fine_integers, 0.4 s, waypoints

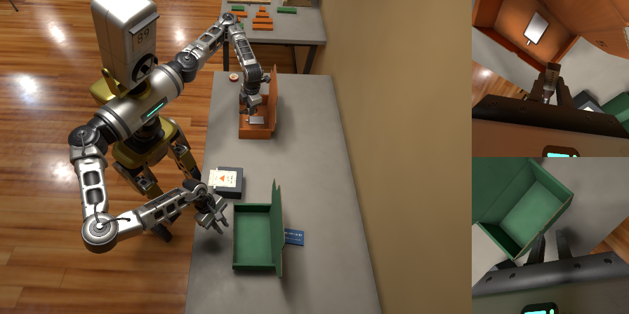R 485 -118 138, 50 0 -87, 0 -100 0, 22. L 268 361 193, 0 0 -100, 87 -49 0, 23. Base. Camera 705 -359 1117, -31 44 -84, 80 59 1
48483,-11820,13790,30340,24,8113,2218,26780,36127,19290,-27151,-15786,-98,2322,0,0,0

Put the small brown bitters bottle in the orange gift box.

48532,-12006,13779,30359,24,8122,2218,26928,36062,19274,-27186,-15727,-24,1839,-10,0,316
